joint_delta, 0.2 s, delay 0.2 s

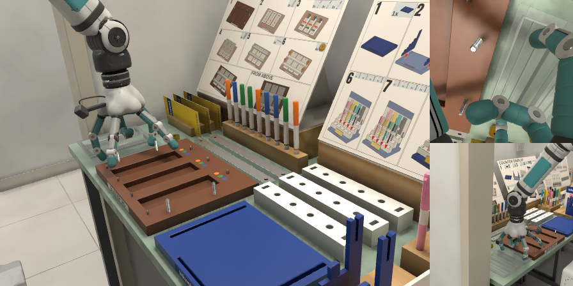R joints -8 17 128 -6 36 -40, 462 41 25, 0 -7 -100, 59 80 -6, 118, tips 0 -119 127, 58 -19 147, -13 -17 94, -36 50 147, -111 -36 129. Torso joints 571. Base. Camera 205 -822 392, 45 81 -39, 85 -52 -9

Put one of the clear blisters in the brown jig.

R501508502498488502501t500499500i504499500m500500501r498503500l500500500 B500500500
